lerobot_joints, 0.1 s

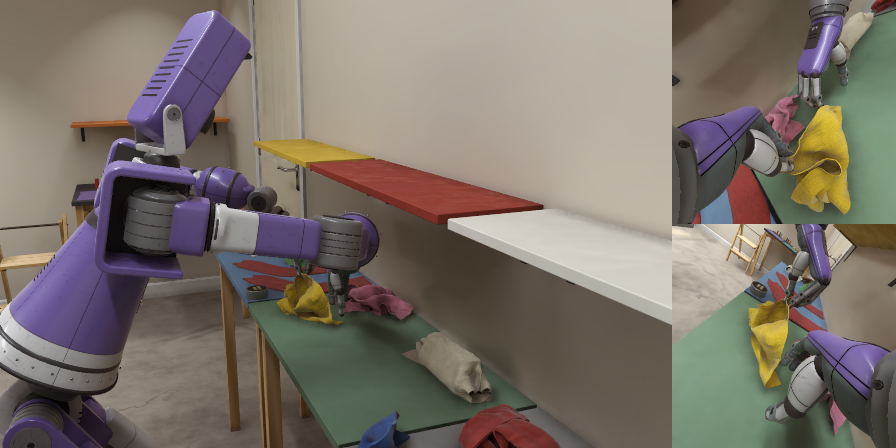R joints 107 6 -97 74 93 -42 -18, 501 165 61, 0 1 -100, 13 99 1, 66, tips 15 6 125, 21 87 126, 4 87 125, -13 87 121. L joints 97 87 -84 114 78 -38 6, 466 338 102, 2 -1 -100, -91 41 -2, 0, tips 15 -37 125, 22 -50 125, 4 -47 126, -12 -47 122. Torso joints 400. Base. Camera 17 -1287 605, 31 93 -22, 95 -32 -2
{"right_j1.pos": 107.1, "right_j2.pos": 6.0, "right_j3.pos": -97.4, "right_j4.pos": 74.1, "right_j5.pos": 92.5, "right_j6.pos": -42.4, "right_j7.pos": -18.4, "right_grip.pos": 68, "right_thumb_x.pos": 14.9, "right_thumb_y.pos": 6.4, "right_thumb_z.pos": 124.6, "right_index_x.pos": 21.1, "right_index_y.pos": 86.9, "right_index_z.pos": 125.8, "right_middle_x.pos": 3.8, "right_middle_y.pos": 87.2, "right_middle_z.pos": 125.1, "right_ring_x.pos": -12.7, "right_ring_y.pos": 87.5, "right_ring_z.pos": 121.2, "left_j1.pos": 97.0, "left_j2.pos": 87.0, "left_j3.pos": -84.4, "left_j4.pos": 114.4, "left_j5.pos": 78.3, "left_j6.pos": -37.9, "left_j7.pos": 6.3, "left_grip.pos": 0, "left_thumb_x.pos": 15.1, "left_thumb_y.pos": -37.3, "left_thumb_z.pos": 125.5, "left_index_x.pos": 21.8, "left_index_y.pos": -49.5, "left_index_z.pos": 125.4, "left_middle_x.pos": 4.3, "left_middle_y.pos": -47.4, "left_middle_z.pos": 125.7, "left_ring_x.pos": -12.3, "left_ring_y.pos": -47.3, "left_ring_z.pos": 121.9, "t1.pos": 400.4, "forward.pos": 0.0, "left.pos": 0.0, "turn_left.pos": 0.0}

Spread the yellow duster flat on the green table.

{"right_j1.pos": 106.4, "right_j2.pos": 3.6, "right_j3.pos": -96.6, "right_j4.pos": 70.9, "right_j5.pos": 93.9, "right_j6.pos": -43.7, "right_j7.pos": -21.8, "right_grip.pos": 69, "right_thumb_x.pos": 15.0, "right_thumb_y.pos": 6.4, "right_thumb_z.pos": 124.6, "right_index_x.pos": 21.0, "right_index_y.pos": 87.1, "right_index_z.pos": 125.8, "right_middle_x.pos": 3.8, "right_middle_y.pos": 87.3, "right_middle_z.pos": 125.1, "right_ring_x.pos": -12.7, "right_ring_y.pos": 87.7, "right_ring_z.pos": 121.3, "left_j1.pos": 96.7, "left_j2.pos": 87.9, "left_j3.pos": -84.3, "left_j4.pos": 113.8, "left_j5.pos": 80.3, "left_j6.pos": -36.6, "left_j7.pos": 3.3, "left_grip.pos": 0, "left_thumb_x.pos": 16.1, "left_thumb_y.pos": -51.6, "left_thumb_z.pos": 120.9, "left_index_x.pos": 20.6, "left_index_y.pos": -42.2, "left_index_z.pos": 122.8, "left_middle_x.pos": 4.4, "left_middle_y.pos": -43.9, "left_middle_z.pos": 123.8, "left_ring_x.pos": -12.3, "left_ring_y.pos": -47.8, "left_ring_z.pos": 121.8, "t1.pos": 400.4, "forward.pos": -0.1, "left.pos": 0.0, "turn_left.pos": 0.0}
